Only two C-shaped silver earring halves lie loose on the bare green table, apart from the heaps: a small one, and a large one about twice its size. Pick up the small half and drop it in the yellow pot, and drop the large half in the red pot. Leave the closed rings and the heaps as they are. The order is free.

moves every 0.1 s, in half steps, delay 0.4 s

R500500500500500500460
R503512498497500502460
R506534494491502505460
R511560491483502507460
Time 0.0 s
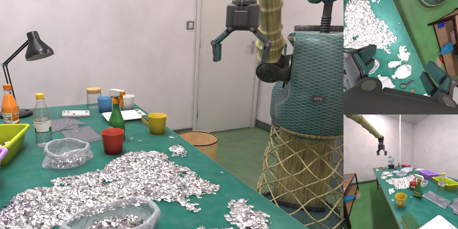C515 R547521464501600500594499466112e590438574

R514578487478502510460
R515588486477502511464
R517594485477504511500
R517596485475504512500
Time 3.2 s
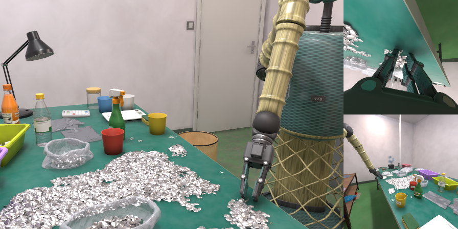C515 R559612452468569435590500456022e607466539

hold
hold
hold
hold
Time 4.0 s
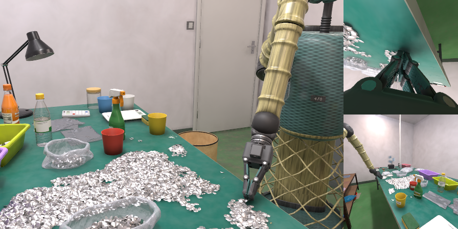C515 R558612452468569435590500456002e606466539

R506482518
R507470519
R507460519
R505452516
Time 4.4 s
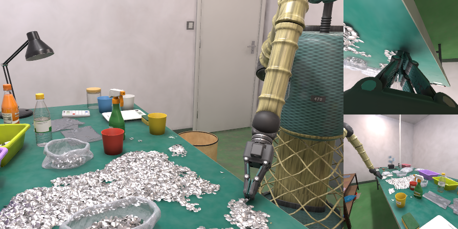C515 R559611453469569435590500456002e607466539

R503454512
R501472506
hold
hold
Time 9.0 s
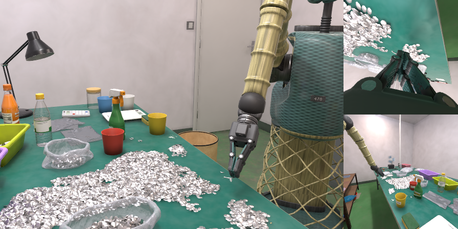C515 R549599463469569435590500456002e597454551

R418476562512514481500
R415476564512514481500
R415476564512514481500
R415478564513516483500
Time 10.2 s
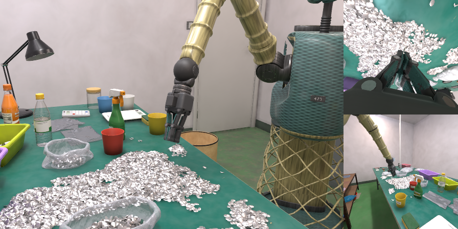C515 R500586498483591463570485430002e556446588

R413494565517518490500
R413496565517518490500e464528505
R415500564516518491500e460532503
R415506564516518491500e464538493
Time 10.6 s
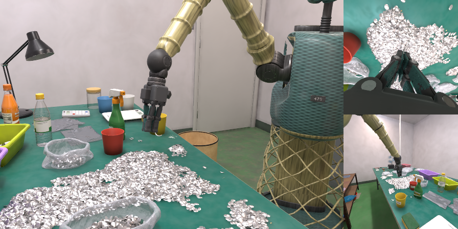C515 R480583513489596476558487420002e549448594

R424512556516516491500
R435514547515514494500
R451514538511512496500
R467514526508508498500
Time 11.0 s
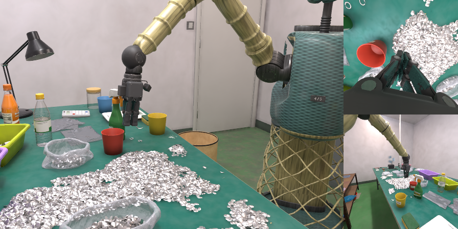C515 R461583527495599489546492411002e541454596

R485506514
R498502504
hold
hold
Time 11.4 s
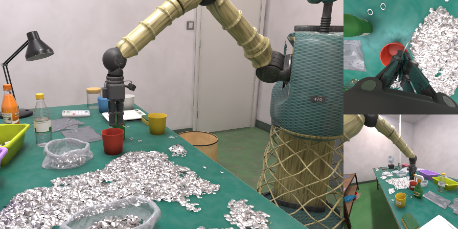C515 R447586537500600499536499407002e533463593

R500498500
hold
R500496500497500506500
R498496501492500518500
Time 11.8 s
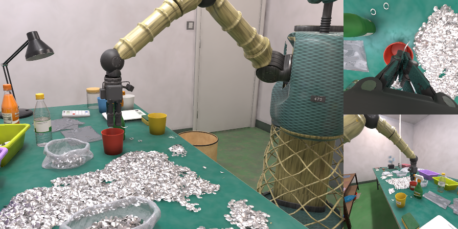C515 R446587538500600500536500407002e532464592

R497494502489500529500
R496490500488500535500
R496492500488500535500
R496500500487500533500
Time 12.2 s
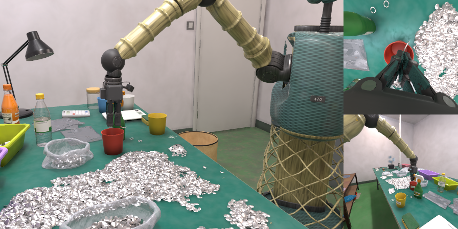C515 R445587538496600498536500407002e533464593

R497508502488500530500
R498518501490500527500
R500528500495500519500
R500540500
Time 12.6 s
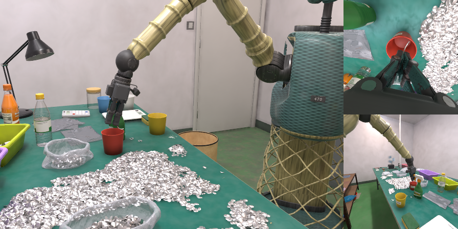C515 R444586538472595489535500407002e541456592

R500544500
R500544500
R500532500
R502518499
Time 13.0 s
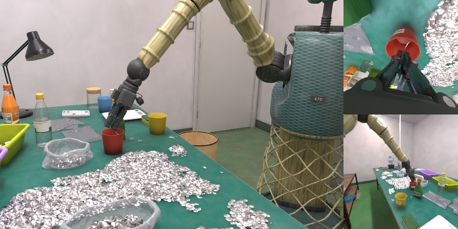C515 R444591538456588484535500406002e545455587

R503506501
R503502501
hold
hold
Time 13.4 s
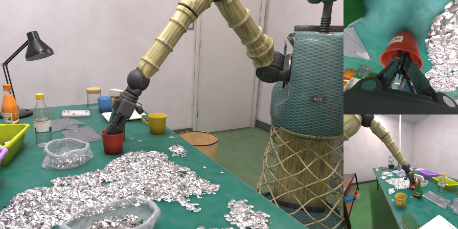C515 R443600538456588484535500406002e542460584

hold
hold
hold
R502498499
hold
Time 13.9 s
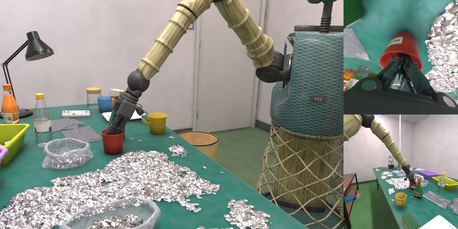C515 R443601538456588484535500406002e542460583

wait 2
R502498499500500500510
R502498499500500500503
R502496499
R501494502
R501488502501500497500
R503478501503500489500
R502468499507500480500
R503464501512500472500
R503464501513500467500
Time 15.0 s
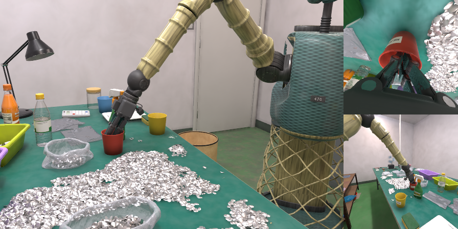C515 R444600538456588484535500406008e542460584

R503464501512500465500
R504468502512500465500
R504476502513500467500
R503486501510500473500
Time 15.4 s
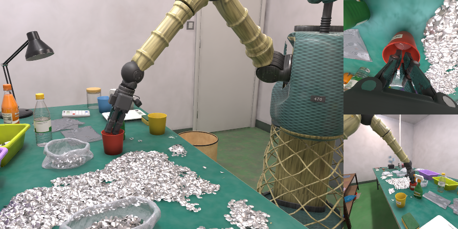C515 R444594538469594488535500406008e540459589

R502494499
R501498502502500496500
hold
R502498499
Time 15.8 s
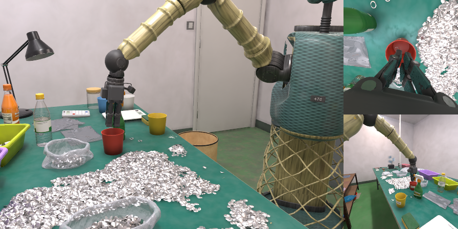C515 R445587539494600498536500407008e533463593

R513500495499504498538
R536498486496508493500
R561496474496512489500
R580496467494516485500
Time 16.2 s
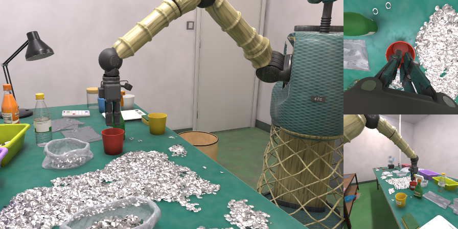C515 R445586539500600500536500407008e531465593

R592498460493518481500
R599498459494520478500
R599500459494520478500
R600502458494520478500e507488505
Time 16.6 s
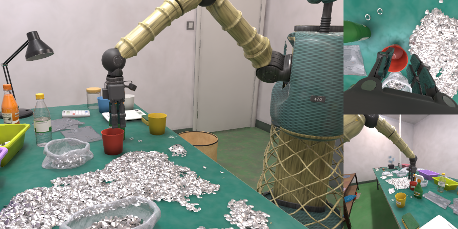C515 R452586536505600498530497405046e533463593

R600504458496520477500
R599504459498520476500
R599506459498520476500
R599508456498520476500
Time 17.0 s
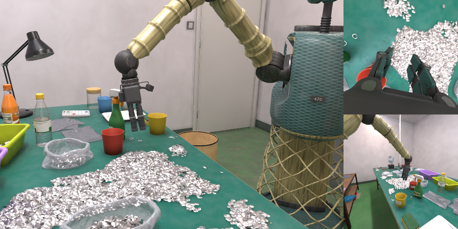C515 R473587527519598492515489402046e538459592

R599510459498518476500
R599512459499518475500
R598514457499518475500
R596518458499518475500
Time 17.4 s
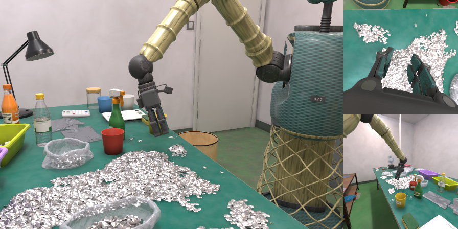C515 R495588518534593486498486401046e540456592

R595522461501516474500
R595528461503516473500
R589530462502516476500
R578532466501514478500
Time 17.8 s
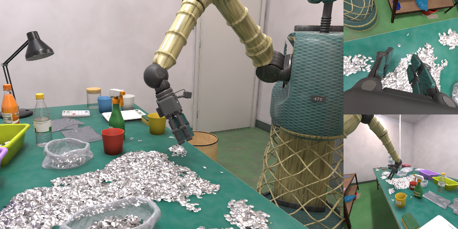C515 R516590509547586480481488403046e541457589

R562528475501512481500
R544526481501508486500
R528518488501504490500
R513508495
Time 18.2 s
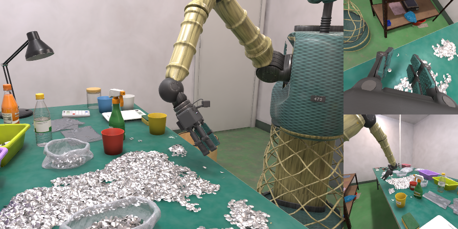C515 R536596500560576475468495405046e539462585

hold
hold
hold
hold
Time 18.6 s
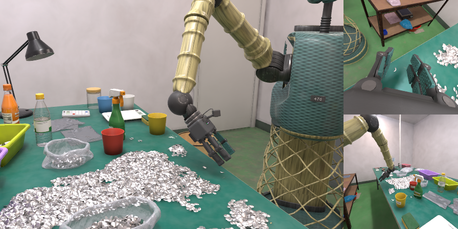C515 R547602496566570473462500408046e536467582

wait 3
R498516501500500500476
R498532501
R498538501
R498536501
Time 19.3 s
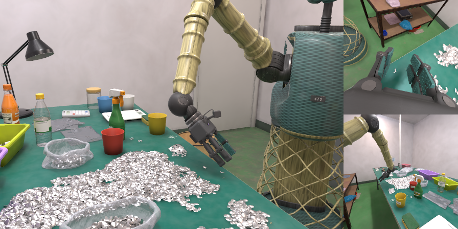C515 R547602496567569472462500408046e535468582

R500524500
R502516499
R502510499
R502510499
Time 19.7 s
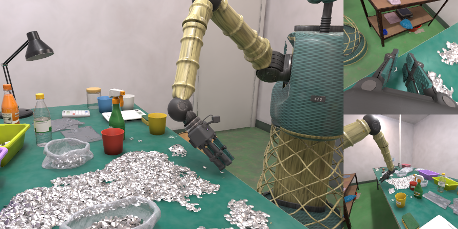C515 R547608496567569472462500408022e533472581

hold
hold
R500512500501502502490
R502512499501502502490
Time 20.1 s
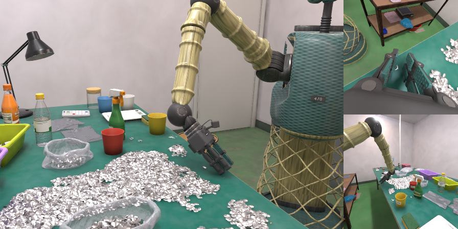C515 R546611496567569472462500408022e532474579

R502512499500500500490
R502510499500500500493
R502510499500500500493
hold
hold
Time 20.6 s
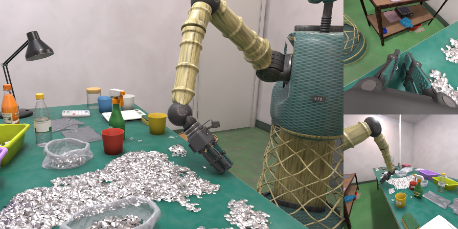C515 R546611496566570472461500408013e532474579

hold
hold
hold
hold
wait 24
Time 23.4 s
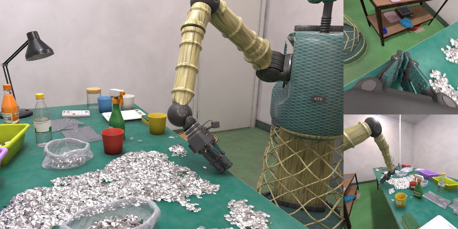C515 R546611496567569472461500408003e532474579

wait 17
R502504499
R502494499
R502478499
R502460499
R501450502
R501446502
R501460502
R502482499
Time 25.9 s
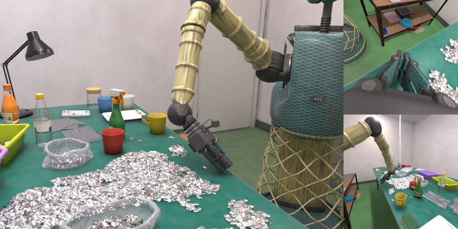C515 R546609496567569472461500408003e532473580

hold
R500500500
hold
hold
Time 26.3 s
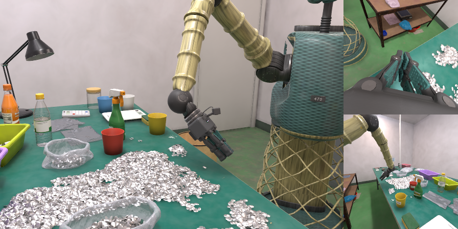C515 R546599496566569472461500408003e536466584

R490494518503500505500
R476488542505500509500
R465478562505500513500
R458476575507500517500
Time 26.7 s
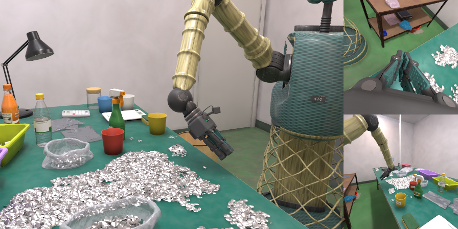C515 R546598496566569472461500408003e536466584

R454478580508500518500
R452478584508500518500
R451478587508498518500
R449478588508498518500
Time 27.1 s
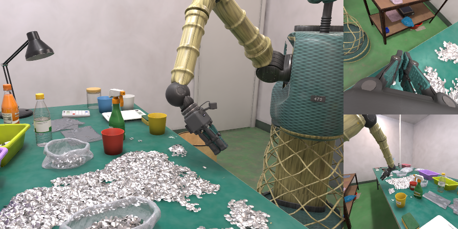C515 R541596504562574474461500408003e538460589

R450480585508500518500
R450482585509500520500
R449484588511500519500
R449484588511498519500
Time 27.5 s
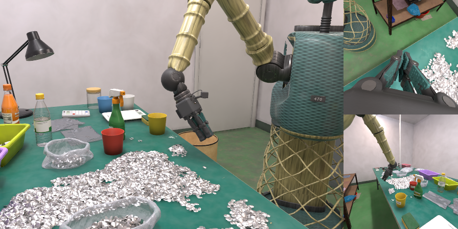C515 R531591523551583478461499408003e544450597

R449486588508498518500
R448486586508500518500
R449488588511500519500
R449492588511500519500
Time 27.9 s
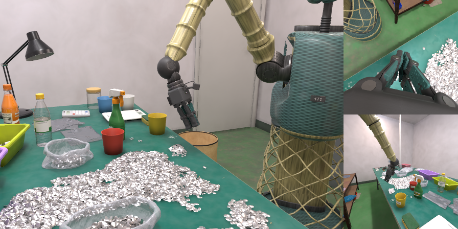C515 R519587541539590483461499408003e551442604

R451496587509500520500
R448498589509500520500
R448502589509500520500
R450506585508498518500
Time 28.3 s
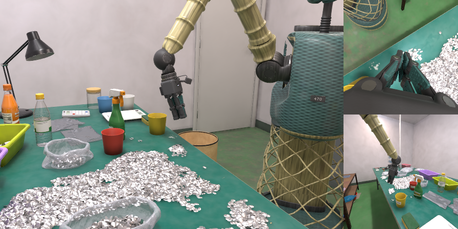C515 R508585561527596488461500408003e557436609

R455512577509498516500
R461516567509500516500
R471516549507500512500
R481514534505500509500
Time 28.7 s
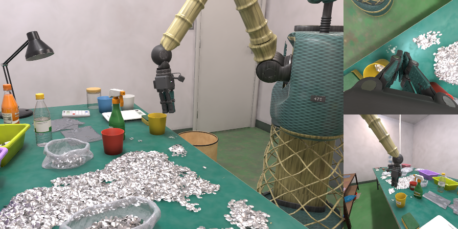C515 R496585580513599494461499408003e560434612

R489508520
R497502506502500503500
hold
hold
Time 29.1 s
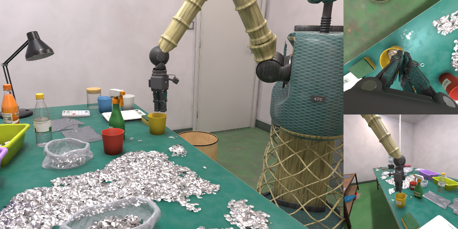C515 R488588594503600499461500408003e558435613

hold
R500500500
R498500504
R494500510
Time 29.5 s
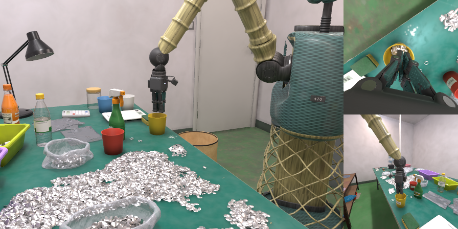C515 R486589597500600500461500408003e558435612

R494508510
R496522505
R498540501
R500558500
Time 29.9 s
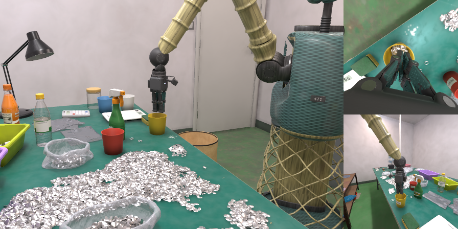C515 R486589597500600500461500408003e558435612

R502564499
R503560501
R503546501
R502530499
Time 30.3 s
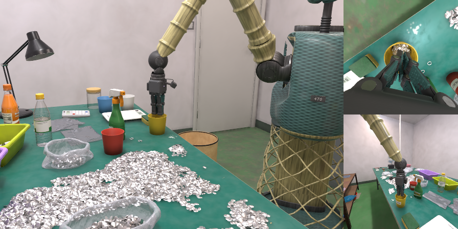C515 R485594599500600500461500408003e553438612

R500516500
R501506502
hold
hold
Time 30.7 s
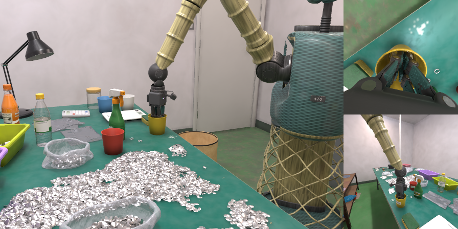C515 R485607599500600500461500408003e544445610

hold
R502500499500500500503
hold
R500498500
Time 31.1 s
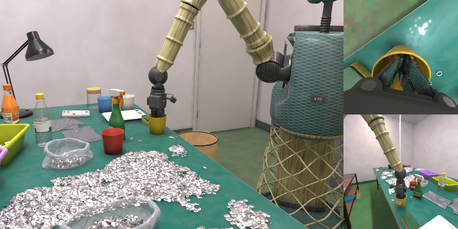C515 R485609599500600500461500408003e543446610

R500492500
R500480500
R502466499
R502448499
R502432499
R503428501
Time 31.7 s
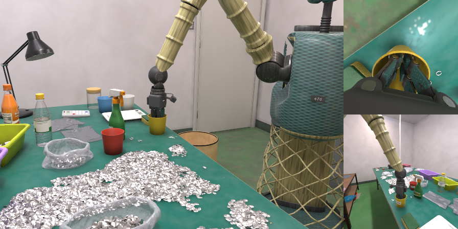C515 R485608599500600500461500408008e543446610

R501438502
R500460500
R499482498
hold
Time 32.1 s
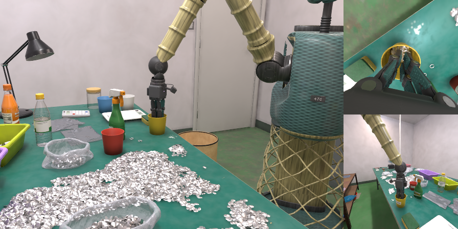C515 R485596599500600500461500408008e551440611

hold
hold
hold
hold
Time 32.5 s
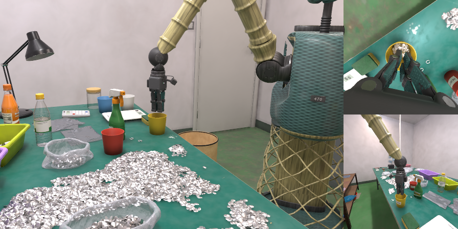C515 R485589599500600500461500408008e557435613

R502470499500500500540
R503440501500500500540e538474517
R503420501500500500540
R503416501500500500529e557470499
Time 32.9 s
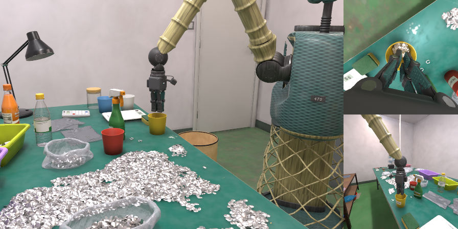C515 R485589599500600500461500408008e557435612

R502430499e555480475
R501450497e544490468
R500474500e522496478
Re507500491
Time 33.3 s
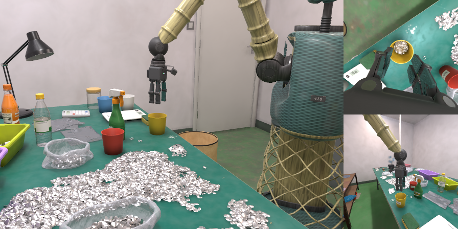C515 R485575599500600500462500408055e564431615

R498500501
hold
R502498499
hold
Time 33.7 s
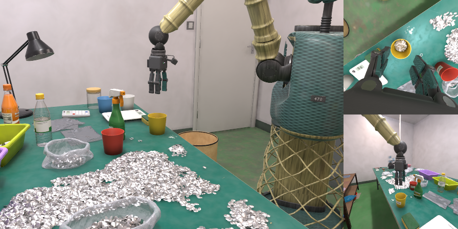C515 R485566599500600500462500408060e574428610

hold
hold
hold
hold
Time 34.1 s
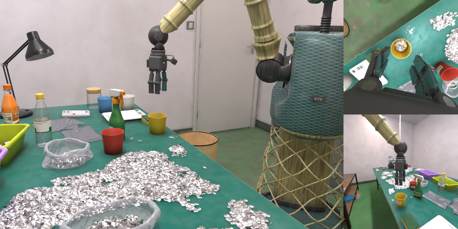C515 R485566599500600500462500408060e574428610

hold
hold
hold
hold
